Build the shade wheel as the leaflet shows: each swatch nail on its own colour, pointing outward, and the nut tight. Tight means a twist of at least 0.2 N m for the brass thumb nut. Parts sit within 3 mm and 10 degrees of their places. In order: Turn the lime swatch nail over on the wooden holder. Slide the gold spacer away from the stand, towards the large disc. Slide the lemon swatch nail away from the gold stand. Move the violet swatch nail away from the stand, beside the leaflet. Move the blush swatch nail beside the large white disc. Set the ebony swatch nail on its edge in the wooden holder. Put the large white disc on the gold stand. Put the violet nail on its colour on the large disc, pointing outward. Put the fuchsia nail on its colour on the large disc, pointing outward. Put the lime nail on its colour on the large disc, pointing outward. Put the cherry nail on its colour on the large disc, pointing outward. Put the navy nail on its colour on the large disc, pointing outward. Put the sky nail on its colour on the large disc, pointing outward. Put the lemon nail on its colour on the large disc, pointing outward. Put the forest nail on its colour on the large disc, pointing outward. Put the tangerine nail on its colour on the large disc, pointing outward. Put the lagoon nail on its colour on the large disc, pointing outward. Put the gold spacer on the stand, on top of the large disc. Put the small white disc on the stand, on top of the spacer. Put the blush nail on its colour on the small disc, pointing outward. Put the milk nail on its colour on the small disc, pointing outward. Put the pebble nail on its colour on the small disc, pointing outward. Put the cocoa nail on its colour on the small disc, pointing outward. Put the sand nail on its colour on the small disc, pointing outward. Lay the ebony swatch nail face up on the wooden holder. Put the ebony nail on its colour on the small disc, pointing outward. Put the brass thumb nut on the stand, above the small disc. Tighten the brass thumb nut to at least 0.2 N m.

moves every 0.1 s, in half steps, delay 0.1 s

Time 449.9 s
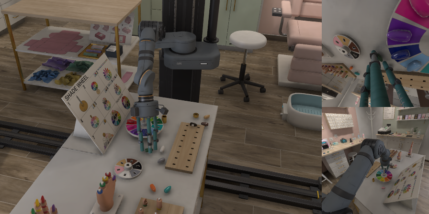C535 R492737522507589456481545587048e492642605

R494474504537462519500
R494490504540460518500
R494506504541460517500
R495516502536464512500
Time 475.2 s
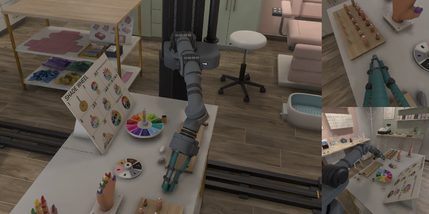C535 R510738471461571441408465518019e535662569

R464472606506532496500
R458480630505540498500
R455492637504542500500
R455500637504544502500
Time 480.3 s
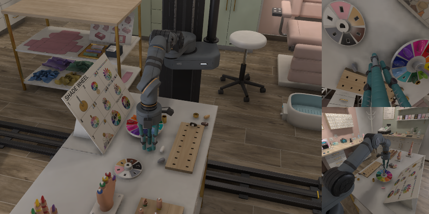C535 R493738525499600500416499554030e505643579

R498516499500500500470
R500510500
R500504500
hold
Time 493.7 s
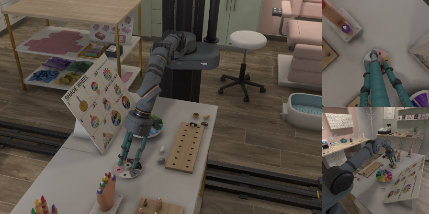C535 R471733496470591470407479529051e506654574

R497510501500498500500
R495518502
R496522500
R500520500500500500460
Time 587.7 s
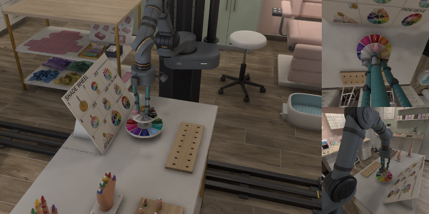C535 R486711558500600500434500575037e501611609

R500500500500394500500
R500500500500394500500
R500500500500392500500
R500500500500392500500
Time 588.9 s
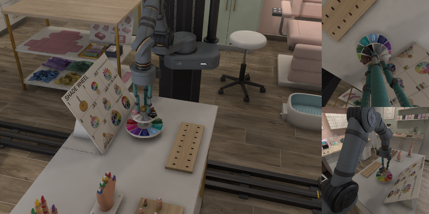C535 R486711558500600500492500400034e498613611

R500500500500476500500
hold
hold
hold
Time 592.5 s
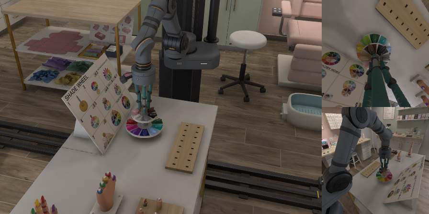C535 R486711558500600500589500455025e508610606

hold
R500500500500500500500
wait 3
R500500500500500500511
hold
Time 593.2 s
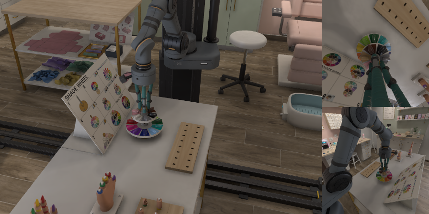C535 R486711558500600499589500454026e508610606

hold
hold
R500500500500496500500
R500500500500476500500
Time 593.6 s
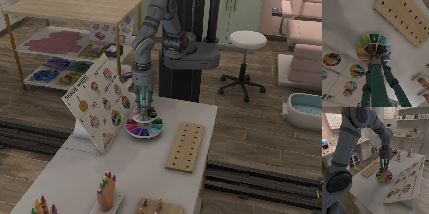C535 R486711558500600499589500454037e508610606

R498502499500450500500
R498502499501424498500
R498500499500404500500
R500500500500394500500
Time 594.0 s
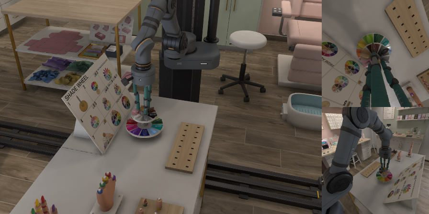C535 R486712558500600500600500496037e506610606

R502500501500392500500
R500500500500394500500
R498500499500392500500
R500500500500392500500
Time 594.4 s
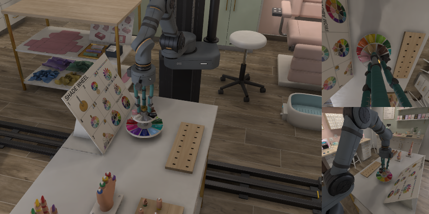C535 R486712558500600500573500569037e505610607

R500500500499392497500
R500500500499394497500
R499500502500394500500
R500500500500392500500
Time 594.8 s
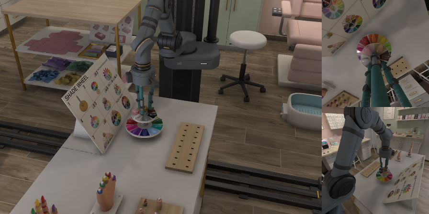C535 R486712558500600500500500600037e503611608

R500498500500392500500
R500500500500392500500
R500500500500394500500
R500500500501392498500
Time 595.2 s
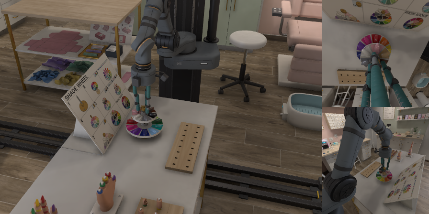C535 R486712558500600500428500570037e502611609

R500500500501392498500e484506507
R498500499500392500500
R499500502500394500500
R500500500501394498500
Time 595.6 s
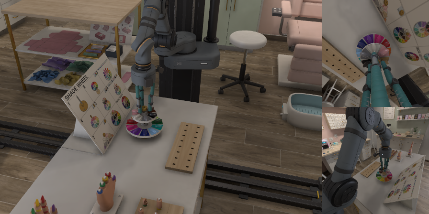C535 R486712558500600500400500496037e499612610

R501500498501392498500
R500500500500392500500
R500500500500394500500
R502500501500392500500
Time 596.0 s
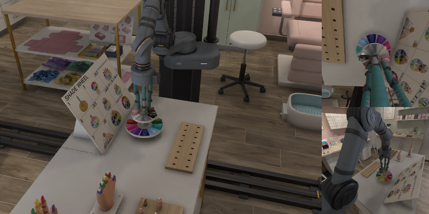C535 R486712558500600500433500426037e498613610

R500500500500394500463
R500500500500406500500
R500500500501426498500
R500502500501456498500
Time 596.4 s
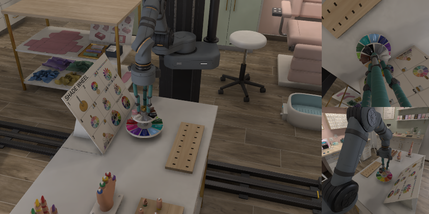C535 R486712558500600500500500400028e498613610

R498500499500484500500
hold
hold
R498500499499526502500
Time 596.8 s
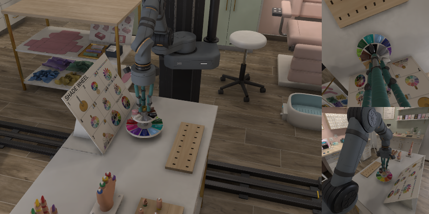C535 R486712558501600500513500401026e497613610

R498500499499556502500
R498500499499582502500
R498500499499598502500
R498500499500606500500
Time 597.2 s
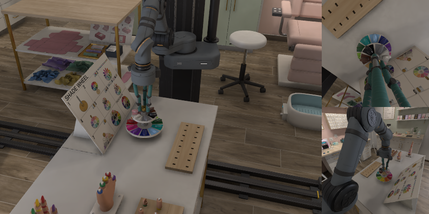C535 R486712558501600500458500409026e498613610

R498500499500606500500
R498500499502606501500e501500498
R498500499502608501500
R498500499500606500500
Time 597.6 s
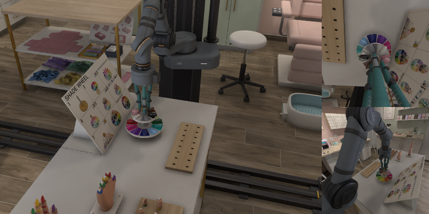C535 R486712558501600500410500457026e499612610

R498500499500606500500
R498500499502606501500
R498500499502608501500
R498502499500606500500
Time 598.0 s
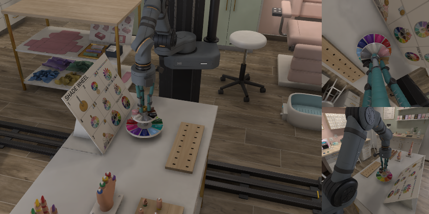C535 R486712558500600500406500535026e500611609

R498502499500606500500
R498502499500608500500
R498502499500606500500
R498502499500606500500
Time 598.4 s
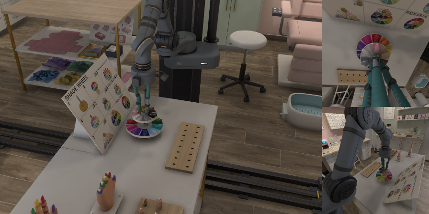C535 R486712558500600499460501591026e502611608

R498502499500606500500
R498502499500606500500
R498502499500608500500
R498502499501608498500e502502496
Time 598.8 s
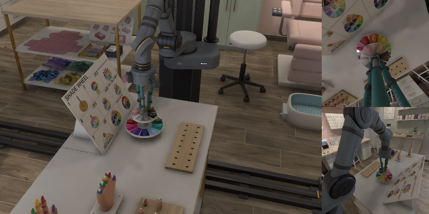C535 R486712558500600499537501593026e504610607

R498502499501606498500
R498502499500606500500
R498502499500606500500
R498502499500608500500
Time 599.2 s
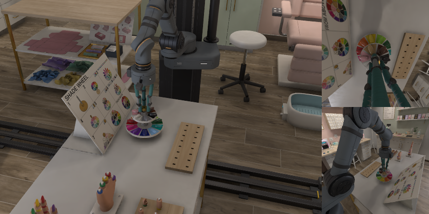C535 R486712558500600500592500538026e506610607

R498502499500604500500
R498502499500588500500
R498502499500570500500
R498502499500540500500
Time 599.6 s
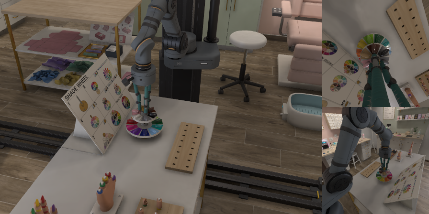C535 R486712558500600499595500469026e508610606

hold
hold
R498502499500500500511
hold
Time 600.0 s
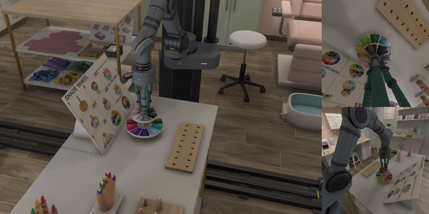C535 R486712558500600499591500458026e508610606

hold
hold
R502500501500494500500
R500500500500472500500
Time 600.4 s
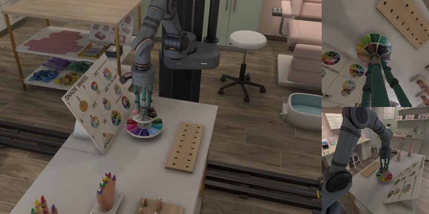C535 R486712558500600499591500459037e508610606

R500500500500444500500
R500500500500418500500
R500500500500400500500
R500500500500394500500e483502506
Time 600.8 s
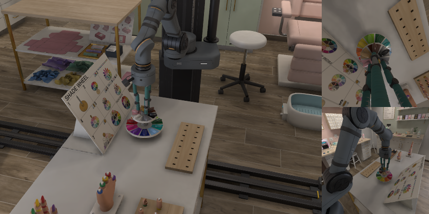C535 R486712558500600500600500505037e507610606

R500500500500392500500
R499500502501390498500
R500500500501390498500
R501500498500392500500
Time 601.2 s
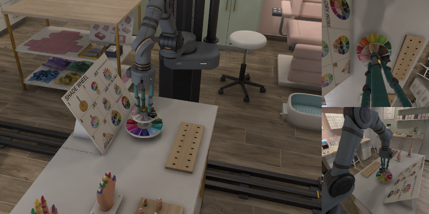C535 R486712558500600500565500576037e504611607

R500498500498392499500
R500498500498390499500
R500500500501390498500
R500502500501392498500
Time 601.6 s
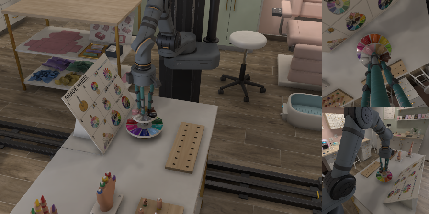C535 R486712558500600499489500599037e502611608

R500502500500392500500
R500500500500392500500
R500498500500392500500
R498500499500392500500
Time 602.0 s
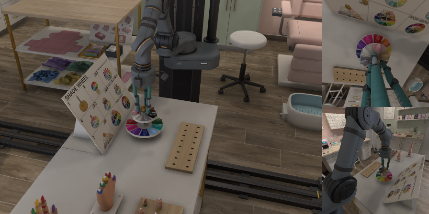C535 R486712558500600500421500561037e501611609

R500500500501390498500
R500500500501390498500
R500500500500392500500
R500500500500392500500
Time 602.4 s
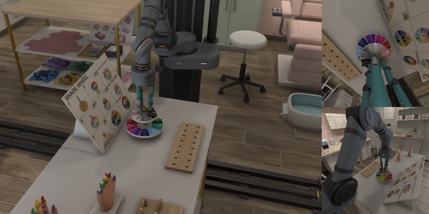C535 R486712558500600500401500484037e500612609

R500500500500390500500
R500500500501390498500
R500500500501390498500
R500500500500392500500
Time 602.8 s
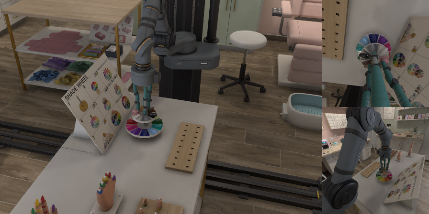C535 R486712558500600500444500417037e498613610

R500500500500396500463
R500500500500410500500
R500502500500430500500
R499500502500460500500e491506505
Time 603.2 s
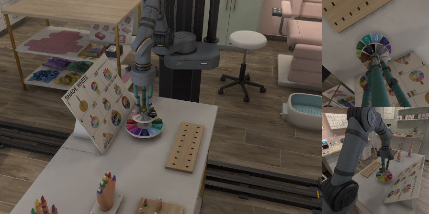C535 R486712558500600500512500401027e498613610

R498500499500486500500
hold
hold
R498500499500526500500
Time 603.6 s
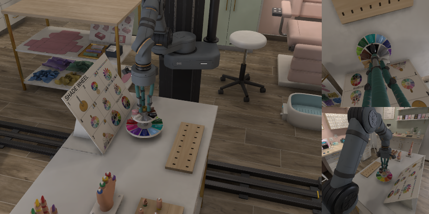C535 R486712558500600500524500403026e497614611

R498500499500556500500
R498500499500582500500
R498500499500598500500
R498500499500604500500
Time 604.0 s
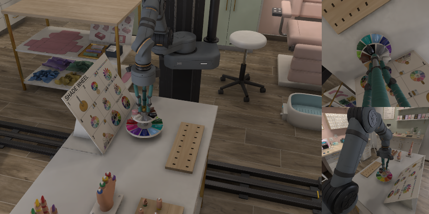C535 R486712558500600500479500402025e498613610

R498500499500608500500
R498500499500608500500
R498500499500606500500
R498500499500606500500
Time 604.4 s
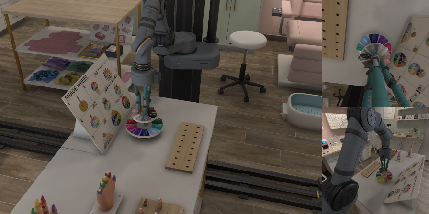C535 R486712558500600500415500447025e499612610

R498500499500606500500
R498500499500606500500
R498500499500606500500
R498500499502606501500
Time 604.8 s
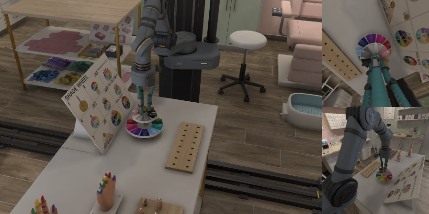C535 R486712558500600500403501523025e500612609

R498500499502606501500
R498500499500606500500
R498500499500606500500
R498500499500606500500
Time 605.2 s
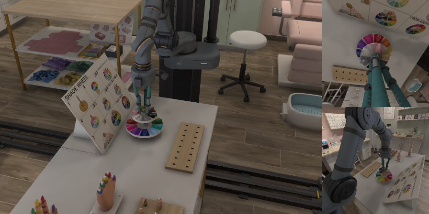C535 R486712558500600500448501586025e502611608

R498500499500604500500
R498500499500592500500e501502498
R498500499500576500500
R498500499500568500500
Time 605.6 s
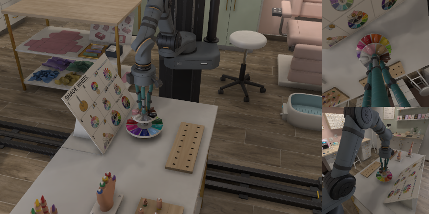C535 R486712558500600499517501598025e503611608

R498500499500568500500
R498500499500568500500
R498500499500568500500
R498500499501566498500
